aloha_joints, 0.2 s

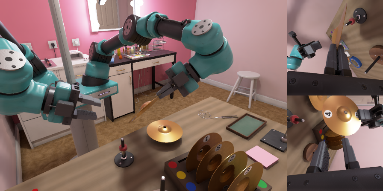R joints 7 34 96 63 49 -38, 644 -182 240, 36 83 -42, 7 43 90, 30. L joints -13 68 32 28 107 -50, 727 11 248, -54 -57 -62, 71 8 -70, 1. Camera 1029 -353 471, -65 62 -44, 69 72 -2
[-0.229, 1.189, 0.565, 0.480, 1.874, -0.866, 0.01, 0.115, 0.590, 1.679, 1.102, 0.855, -0.657, 0.32]

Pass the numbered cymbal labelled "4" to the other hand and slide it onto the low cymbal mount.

[-0.196, 1.195, 0.594, 0.609, 1.868, -0.781, 0.03, 0.154, 0.617, 1.707, 1.249, 0.904, -0.792, 0.32]
